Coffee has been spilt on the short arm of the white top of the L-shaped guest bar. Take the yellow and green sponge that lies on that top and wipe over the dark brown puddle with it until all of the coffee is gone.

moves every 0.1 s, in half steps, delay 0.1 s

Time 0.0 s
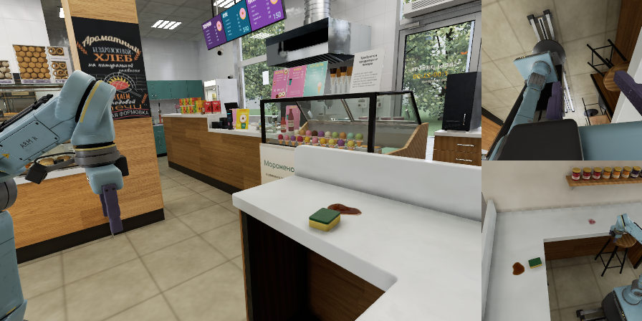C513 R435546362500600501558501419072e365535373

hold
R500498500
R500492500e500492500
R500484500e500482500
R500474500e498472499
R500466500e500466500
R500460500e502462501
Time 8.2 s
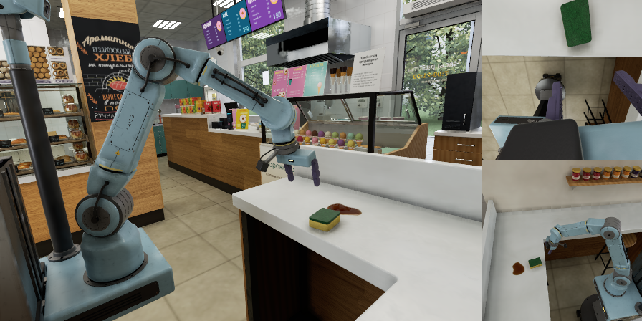C513 R534560436521595522572500431072e452473418

R537572528503498497500
R528558522
R520544515
R511524510
hold
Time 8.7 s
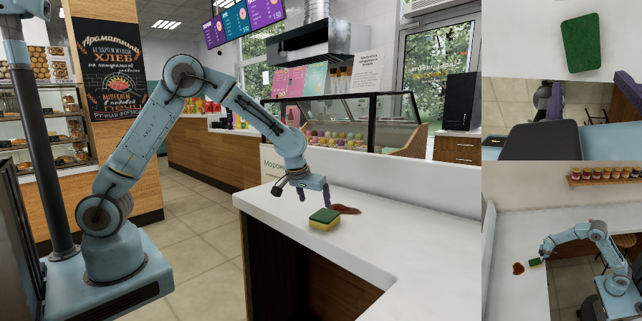C513 R543578443523594524573500432072e466483420

hold
hold
R518506515
R535514529
R540532533
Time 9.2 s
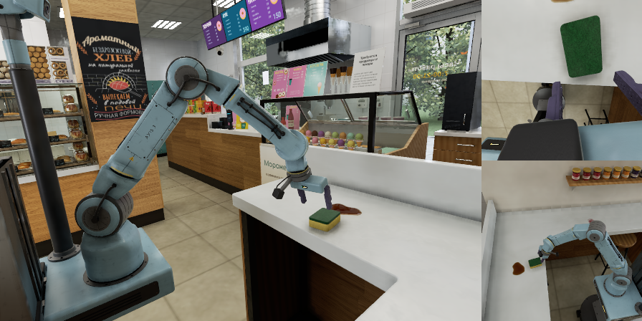C513 R545579444523594525573500432072e468484421

R533542526
R520546515
R510546508
R504538501
R502530501498500499489
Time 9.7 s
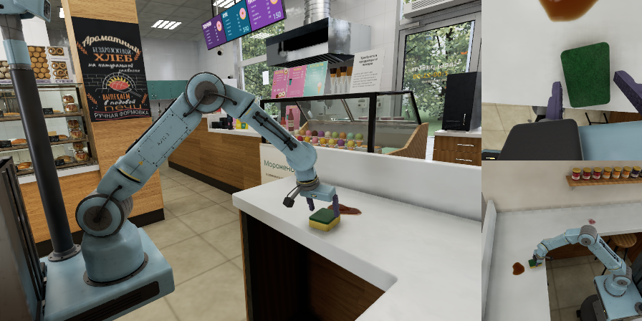C513 R552590450523594524573500432072e477493424

R503516497
R506506494500498500480
R510500491
R510502491500500500490
R510502491500500500490
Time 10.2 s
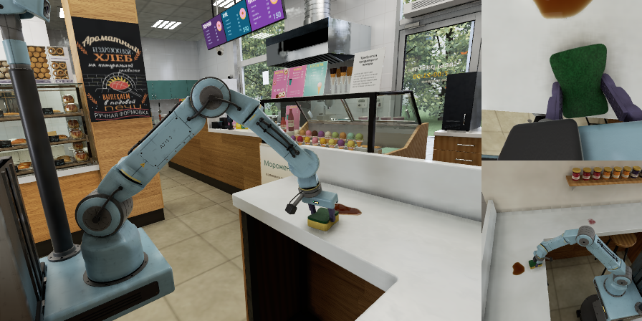C513 R554594449523594524574500432051e479495424

R510502491500500500490
R506502494
hold
hold
R513482500500506500500
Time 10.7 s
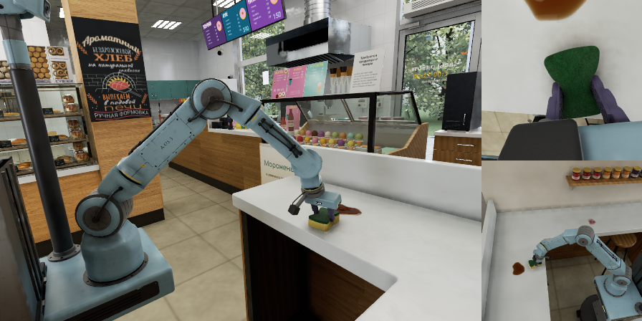C513 R555594447523594524574499432039e480496423

R527464503500512500500
R554460510502520501500
R580468515502528501500
R593482517500530500500
R597492519500530500500
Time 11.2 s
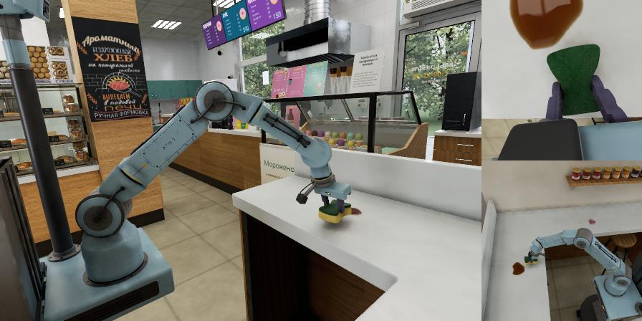C513 R566587449526594521563500422039e482500428

R592504517500530500500
R584512514500530500500
R568514511501530498500
R551514507501530498500
R530508506501522498500
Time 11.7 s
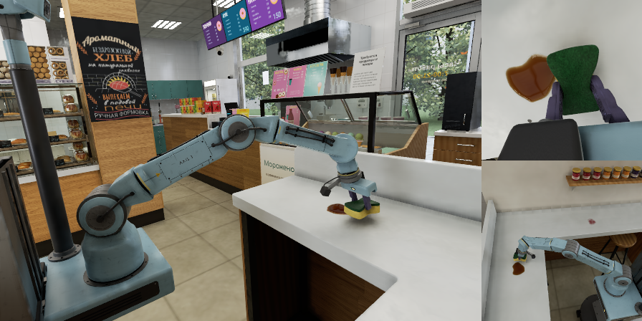C513 R589588453530594513539500408039e495523436

hold
hold
hold
R504520499
R508538501
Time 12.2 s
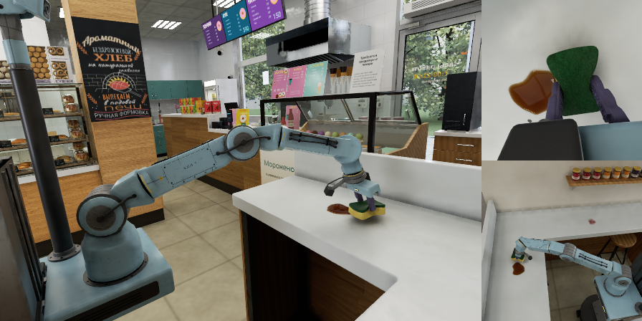C513 R593589454532594510530500405039e497529438

R506540506500498500500
R500524519
R489514538
R483512556499500502497
R479508567
